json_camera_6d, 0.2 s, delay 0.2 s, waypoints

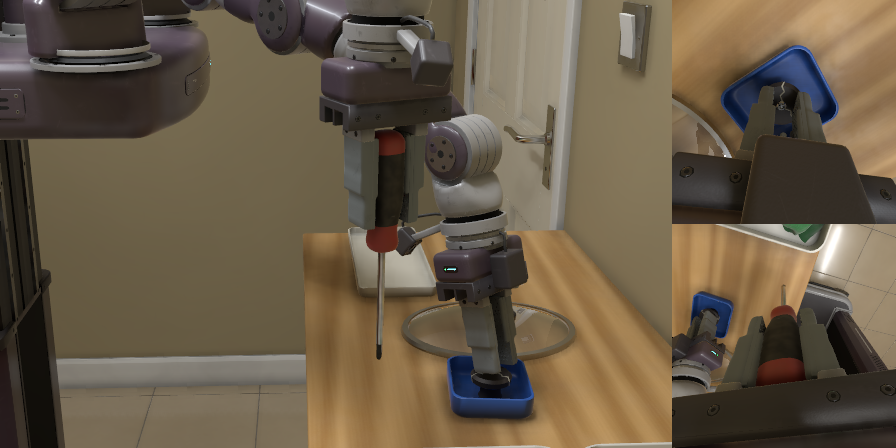R 39 -13 742, -1 95 31, -88 14 -46, 30. L 168 141 952, 17 98 12, -71 21 -68, 20. Base. Camera 476, 0 -95 -31
{"right": {"position": [0.039, -0.013, 0.742], "rotation": [0.477, 0.277, -0.834, -0.879, 0.142, -0.456], "gripper": 0.030}, "left": {"position": [0.168, 0.141, 0.952], "rotation": [0.686, -0.030, -0.727, -0.707, 0.210, -0.675], "gripper": 0.020}, "base": [0.000, 0.000, 0.000]}

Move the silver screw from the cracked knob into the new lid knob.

{"right": {"position": [0.039, -0.013, 0.742], "rotation": [0.477, 0.277, -0.834, -0.879, 0.142, -0.456], "gripper": 0.000}, "left": {"position": [0.168, 0.143, 0.953], "rotation": [0.694, -0.033, -0.719, -0.699, 0.210, -0.684], "gripper": 0.021}, "base": [0.000, 0.000, 0.000]}
